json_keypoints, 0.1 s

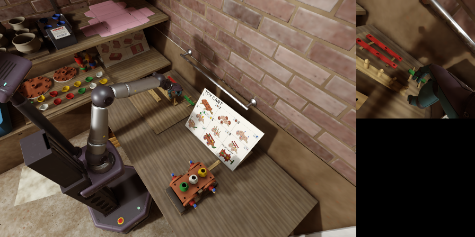R 662 128 915, 0 0 -100, 100 1 0, 42, tips 15 18 125, 24 75 125, 6 76 125, -10 40 66, -21 39 60. Base. Camera 169 -610 1865, 34 48 -81, 81 -58 -1
{"arm": {"points": [662.8, 128.5, 1035.2, 631.2, 127.9, 915.3, 693.6, 128.5, 915.1], "thumb": [14.5, 18.2, 124.5], "index": [24.0, 75.4, 125.1], "middle": [6.2, 75.7, 125.2], "ring": [-9.8, 40.4, 66.0], "little": [-21.1, 38.8, 60.0]}, "base": [0.0, 0.0, 0.000]}

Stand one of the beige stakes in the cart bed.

{"arm": {"points": [667.1, 136.2, 1006.4, 635.8, 135.9, 886.4, 698.4, 136.5, 886.4], "thumb": [14.6, 17.6, 124.5], "index": [23.9, 76.0, 125.2], "ring": [-9.9, 40.1, 65.4], "little": [-20.8, 38.7, 60.0]}}
